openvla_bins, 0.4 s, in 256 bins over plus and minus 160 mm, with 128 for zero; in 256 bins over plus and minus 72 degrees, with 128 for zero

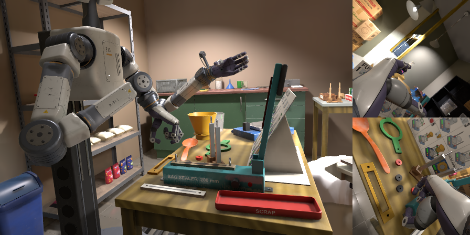R -37 95 839, -8 100 4, 98 7 21, 20, tips 17 23 107, 17 71 107, 6 44 74, -10 40 66, -21 39 60. L 216 -233 988, -7 4 -100, -96 27 8, 96, tips 15 12 123, 21 -106 124, 4 -106 125, -13 -107 122, -28 -104 102. Base. Camera 317, -6 -99 -16

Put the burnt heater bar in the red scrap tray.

131 116 105 130 110 112 52 128 128 128 128 128 128 128 128 128 128 128 128 128 128 128 128 128 128 128 128 128 255 128 128 128 128 128 128 128 128 128 128 128 128 128 128 128 128 128 128
